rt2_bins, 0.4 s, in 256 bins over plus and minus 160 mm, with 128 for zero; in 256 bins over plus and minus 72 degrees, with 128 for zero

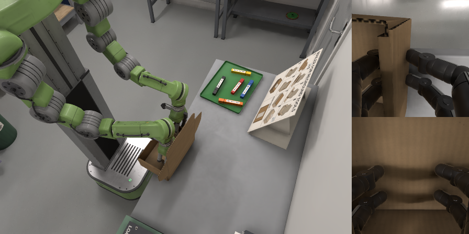R 489 -61 818, 1 0 -100, 7 100 0, 59, tips 18 -38 147, 18 37 146, -18 38 146, -18 -39 146. L 459 87 825, -1 -17 -99, 7 98 -17, 4, tips 18 1 141, 18 -19 144, -18 -20 144, -18 0 144. Base. Camera 816 -460 1900, -31 47 -83, 90 44 -9

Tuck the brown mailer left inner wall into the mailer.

0 128 128 128 128 128 128 167 128 128 128 128 128 129 128 128 128 128 128 128 128 128 128 128 128 128 243 128 139 134 128 111 135 128 110 135 128 144 142 128 128 128
